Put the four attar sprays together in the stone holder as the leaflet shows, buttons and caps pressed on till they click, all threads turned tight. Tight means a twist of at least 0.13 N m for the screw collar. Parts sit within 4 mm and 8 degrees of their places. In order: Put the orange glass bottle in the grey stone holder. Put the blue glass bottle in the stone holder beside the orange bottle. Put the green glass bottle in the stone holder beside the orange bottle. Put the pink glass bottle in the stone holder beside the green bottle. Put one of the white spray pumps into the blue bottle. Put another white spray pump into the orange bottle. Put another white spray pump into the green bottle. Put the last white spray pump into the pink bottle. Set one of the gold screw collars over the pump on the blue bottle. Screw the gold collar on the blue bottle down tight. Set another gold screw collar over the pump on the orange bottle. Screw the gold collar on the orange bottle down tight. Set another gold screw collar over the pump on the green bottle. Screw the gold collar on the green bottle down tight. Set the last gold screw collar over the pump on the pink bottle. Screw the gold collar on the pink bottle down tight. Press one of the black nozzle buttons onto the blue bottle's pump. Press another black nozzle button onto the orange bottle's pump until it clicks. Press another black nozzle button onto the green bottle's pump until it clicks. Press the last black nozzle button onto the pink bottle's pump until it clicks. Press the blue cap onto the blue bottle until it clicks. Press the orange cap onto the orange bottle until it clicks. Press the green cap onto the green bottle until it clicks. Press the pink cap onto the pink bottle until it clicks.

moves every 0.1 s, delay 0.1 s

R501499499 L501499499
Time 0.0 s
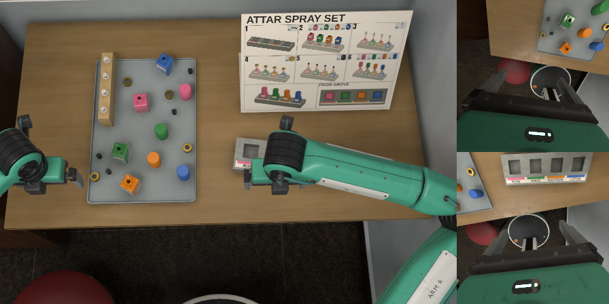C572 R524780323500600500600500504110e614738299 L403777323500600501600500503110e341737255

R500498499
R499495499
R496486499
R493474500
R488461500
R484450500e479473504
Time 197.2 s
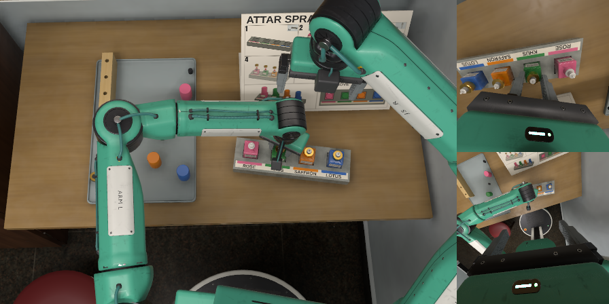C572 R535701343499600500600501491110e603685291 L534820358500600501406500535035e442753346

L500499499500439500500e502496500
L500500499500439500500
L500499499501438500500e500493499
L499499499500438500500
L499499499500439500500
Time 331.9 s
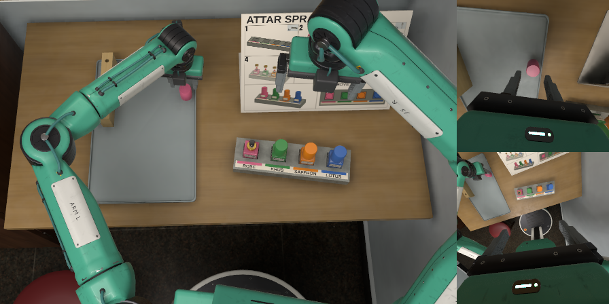C572 R535701343500600500600500491110e603684291 L469820405500600500600500492050e407754336

L501502499
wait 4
L501498499
hold
L502498499
hold
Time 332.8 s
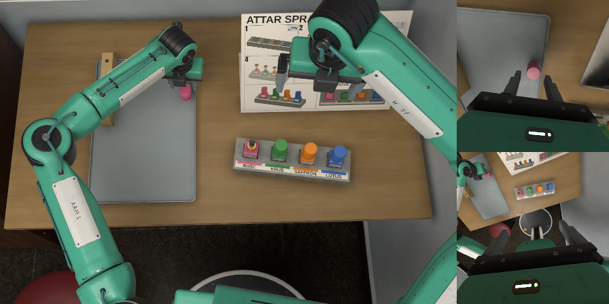C572 R535701343500600500600500491110e603684291 L470821405500600501600500492050e407754336

hold
hold
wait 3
L500505499e503502502
L500511499499500500500e504504502
L500517499e505508503
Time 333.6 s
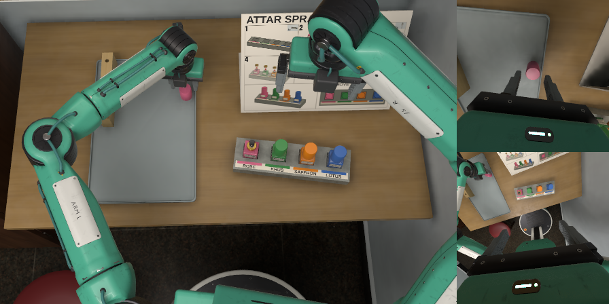C572 R535701343500600500600500491110e604684291 L470823405500600501600500492050e407754336

L500520499e504512503
L500518499e503510502
L501513499
L501507499
hold
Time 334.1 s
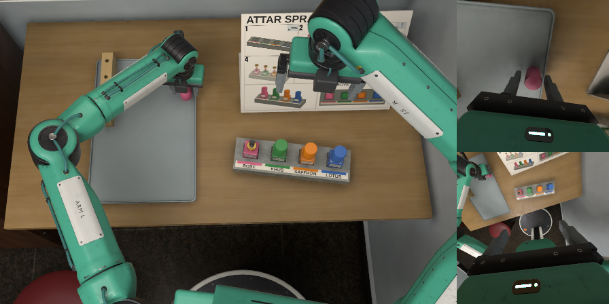C572 R535701343500600500600500491110e604684291 L470832405500600500600500492050e408758337

hold
L500498499500500500472
hold
hold
hold
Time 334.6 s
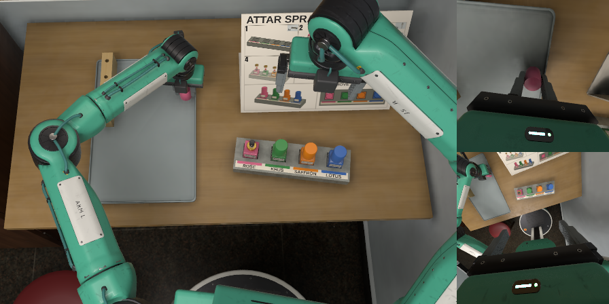C572 R535701343500600500600500491110e604684291 L470832405500600500600500492033e408759337

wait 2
L501496498
L503491497
L508480493
L514470486
L523462477e502480499
L532458469
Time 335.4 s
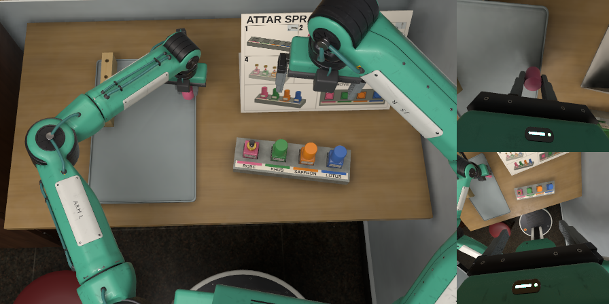C572 R535701344500600500600500491110e604684291 L473825402500600500600500492033e408755337

L541458461500500500500
L546462456
L548472453e518482505
L548483453e522486507
L547492455e524491508
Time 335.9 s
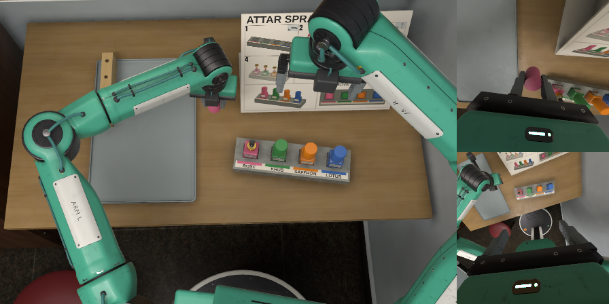C572 R535701343500600500600500491110e603684291 L496805380500600501600500492033e414742338

L543497459e526495509
L535499466e522496507
L526499474
L516502484
L508504492
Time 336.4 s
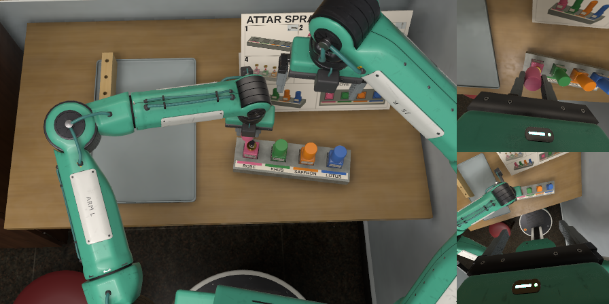C572 R535701343500600500600500491110e603684291 L513804363500600500600500492033e423740340

L503506496
L501504498
L500502499
hold
hold
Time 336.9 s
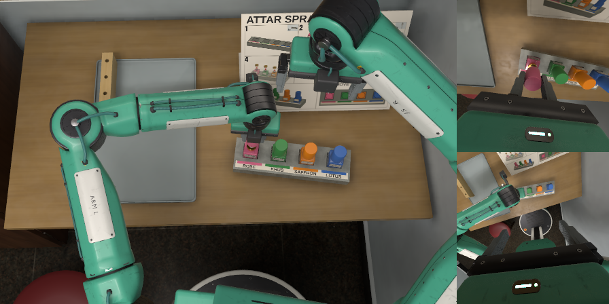C572 R535701343500600500600500491110e603684291 L516806361500600500600500492033e425741341

hold
hold
hold
L499499499
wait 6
L500505498
L500511498
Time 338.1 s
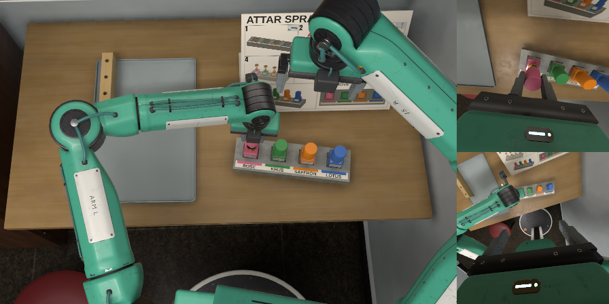C572 R535701343500600500600500491110e603684291 L515806361500600500600500492033e425741341

L500515498
L500515499
L500510499
L500505499
L500503499
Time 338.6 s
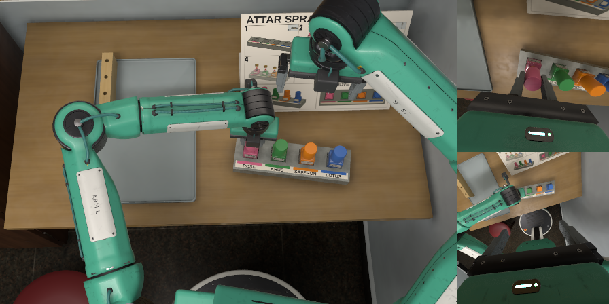C572 R535701343500600500600500491110e603684291 L515813361500600500600500492033e425745342

L500504499
L500503499
hold
hold
hold
L500503499
